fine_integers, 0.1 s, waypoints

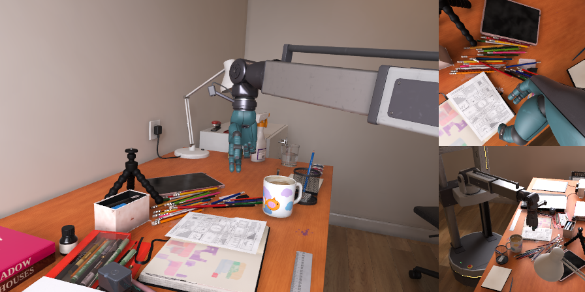R 708 198 162, -63 30 -71, 64 -31 -70, 50, tips 15 15 122, 23 81 123, 6 80 123, -8 32 78, -18 32 70. Camera 15 572 361, 89 -42 -20, -42 -91 5
70796,19775,16156,-20579,-12930,5296,5016,1505,1522,12218,2331,8051,12278,623,8026,12270,-830,3173,7838,-1826,3198,7045

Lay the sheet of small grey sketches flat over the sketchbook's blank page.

done
